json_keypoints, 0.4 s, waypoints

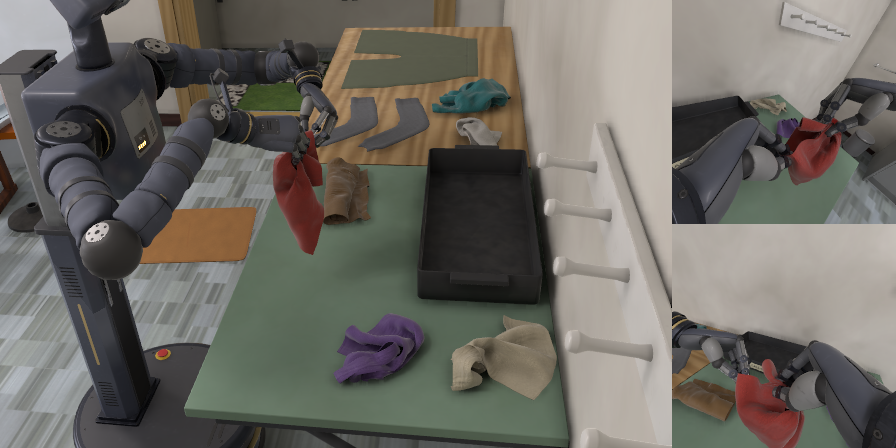R 476 -64 345, 11 61 -79, 97 10 20, 0, tips 16 36 125, 21 52 126, 2 50 126, -13 47 122, -28 49 110. L 478 27 308, -32 -69 -65, -92 40 3, 0, tips 14 -47 123, 22 -53 126, 3 -48 125, -13 -47 122, -28 -49 109. Base. Camera 801 -1345 1019, -16 82 -55, 99 15 -6
{"right": {"points": [463.3, -137.4, 439.8, 466.1, -65.5, 343.3, 485.7, -63.5, 347.4], "thumb": [15.8, 35.7, 125.0], "index": [21.2, 51.6, 126.0], "middle": [1.5, 49.9, 125.8], "ring": [-12.5, 47.1, 122.1], "little": [-27.7, 49.0, 109.6]}, "left": {"points": [516.0, 109.6, 385.8, 468.5, 30.8, 308.2, 486.8, 22.8, 307.6], "thumb": [14.2, -47.1, 123.1], "index": [21.7, -53.3, 126.4], "middle": [3.1, -47.8, 124.7], "ring": [-12.5, -47.1, 122.0], "little": [-27.5, -49.1, 109.3]}, "base": [0.0, 0.0, 0.000]}

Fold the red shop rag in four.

{"right": {"points": [463.8, -148.3, 409.0, 466.2, -68.8, 318.5, 486.0, -68.6, 321.4], "thumb": [20.6, 77.2, 103.1], "index": [18.4, 27.5, 113.7], "middle": [5.5, 37.4, 118.8], "ring": [-12.4, 47.4, 121.9], "little": [-27.6, 49.4, 109.6]}, "left": {"points": [494.4, 114.5, 421.9, 467.4, 38.0, 332.9, 486.6, 32.5, 334.1], "thumb": [19.9, -81.2, 102.6], "index": [18.8, -28.5, 114.2], "middle": [4.9, -38.2, 118.6], "little": [-27.5, -49.3, 109.3]}, "base": [-0.1, 0.0, 0.000]}
